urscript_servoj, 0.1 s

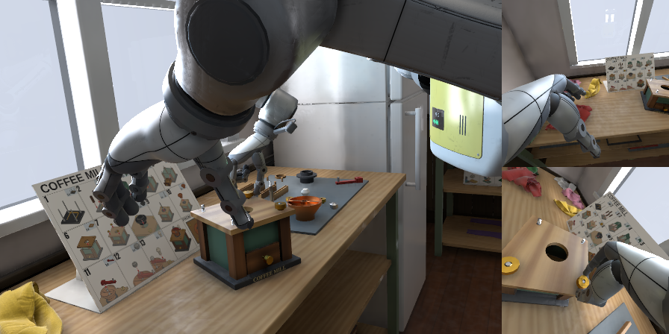R joints 100 75 -117 123 -131 38 -103, 531 -250 158, 0 0 -100, 97 26 0, 18, tips 15 27 134, 16 75 135, 7 47 80, -11 44 71. L joints 22 80 0 105 110 -67 12, 582 419 342, -9 -50 -86, -94 33 -10, 104, tips 9 10 133, 25 -112 135, 6 -113 135, -11 -113 131. Torso joints 752. Base. Camera 514 845 473, 0 -97 -23, -100 2 -8
servoj([1.7481, 1.3169, -2.0368, 2.1478, -2.2940, 0.6588, -1.7962]) # right
rq_move(210) # right
set_thumb([0.015, 0.027, 0.134]) # right
set_index([0.016, 0.075, 0.135]) # right
set_middle([0.007, 0.047, 0.080]) # right
set_ring([-0.011, 0.044, 0.071]) # right
servoj([0.3920, 1.3897, 0.0011, 1.8295, 1.9247, -1.1711, 0.2136]) # left
rq_move(0) # left
set_thumb([0.009, 0.010, 0.133]) # left
set_index([0.025, -0.112, 0.135]) # left
set_middle([0.006, -0.113, 0.135]) # left
set_ring([-0.011, -0.113, 0.131]) # left
set_torso([0.752])
set_base([0.000, 0.000, 0.0000])

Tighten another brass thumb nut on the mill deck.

servoj([1.7477, 1.3172, -2.0366, 2.1473, -2.2929, 0.6583, -1.7943]) # right
rq_move(222) # right
set_thumb([0.016, 0.031, 0.134]) # right
set_index([0.016, 0.070, 0.135]) # right
set_middle([0.006, 0.047, 0.080]) # right
set_base([0.000, 0.000, 0.0002])
